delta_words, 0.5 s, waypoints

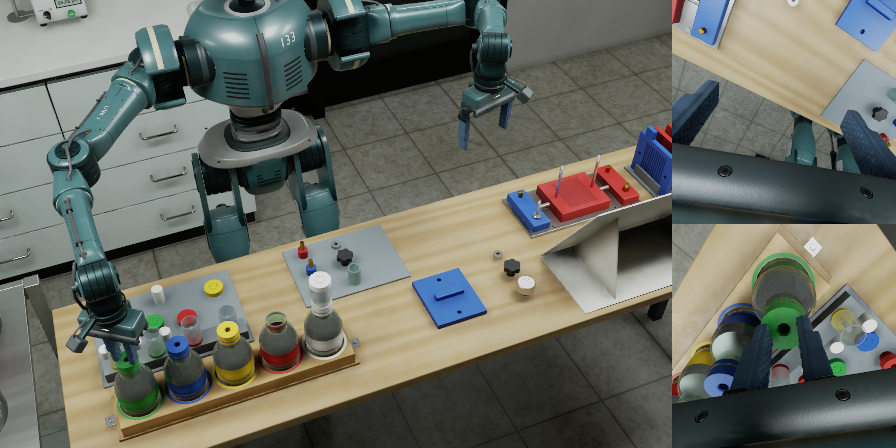R -439 1185 897, 0 100 0, -97 0 25, 24. L 287 1050 1378, 0 100 -1, -81 -1 -59, 110. Base. Camera 2169, -2 69 72, 100 3 0

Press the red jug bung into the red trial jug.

R left 31 up 13 away 55 tipaway 0 open 32 L left 1 up 1 near 3 tipaway 0 B500500500
